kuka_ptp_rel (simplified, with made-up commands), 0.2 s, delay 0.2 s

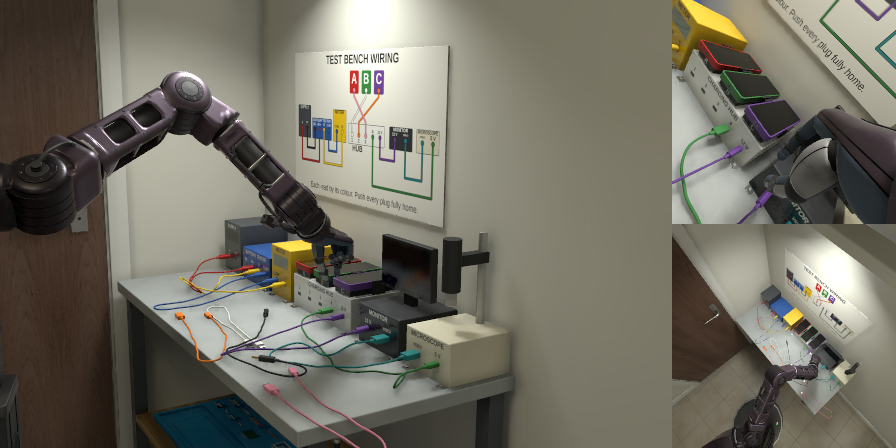R joints 127 39 114 95 -54 -45 -115, 291 -659 147, 13 -14 -98, 62 -76 19, 11, tips 13 23 104, 12 56 106, 5 36 62, -8 34 56, -18 32 50. Torso joints 644. Base. Camera -1114 -300 523, 95 -25 -19, -25 -97 0

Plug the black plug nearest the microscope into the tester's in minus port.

PTP_REL {A1 3.07, A2 3.08, A3 -2.73, A4 2.65, A5 -8.64, A6 -6.80, A7 -1.67}
GRIP(10.5)
